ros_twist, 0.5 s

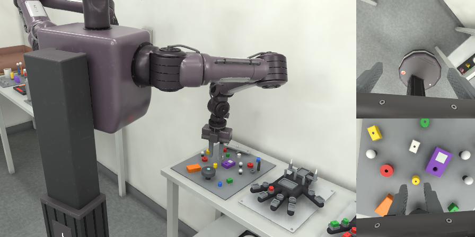R 425 -228 57, 0 -1 -100, 12 -99 1, 27. L 424 289 314, 0 -1 -100, 39 -92 0, 110. Base. Camera -679 -684 747, 79 45 -41, 50 -87 1

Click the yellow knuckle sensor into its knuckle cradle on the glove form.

right_twist: {linear: {x: -0.001, y: 0.000, z: -0.023}, angular: {x: 0.01, y: 0.00, z: 0.00}}
right_gripper: {position: 0.027}
left_twist: {linear: {x: -0.001, y: -0.001, z: 0.000}, angular: {x: 0.00, y: 0.00, z: 0.00}}
left_gripper: {position: 0.110}
cmd_vel: {linear: {x: 0.000, y: 0.000}, angular: {z: 0.000}}
